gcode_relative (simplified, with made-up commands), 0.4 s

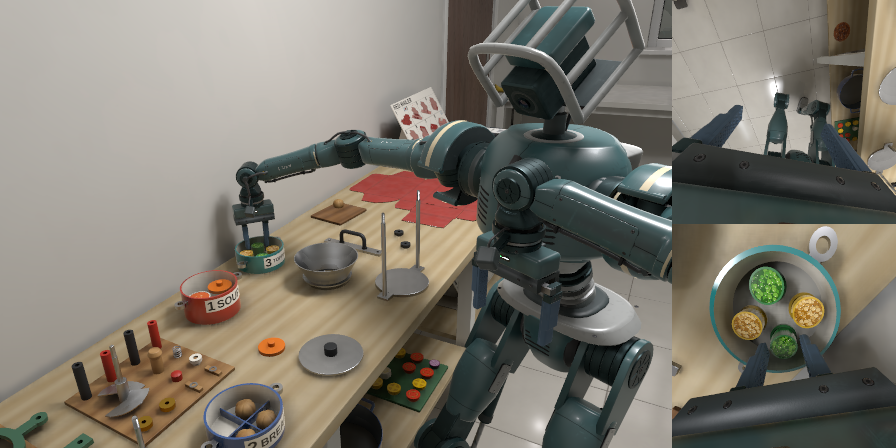R 319 -735 851, 0 -1 -100, 96 -28 0, 44. L 314 161 1061, 0 0 -100, 0 -100 0, 110. Base. Camera 888 603 1526, -49 -77 -40, -83 55 -5

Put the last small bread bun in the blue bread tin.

T1 G91 G1 X-43.0 Y-15.2 Z42.3 A-0.1 B0.0 C-6.6 S49.9
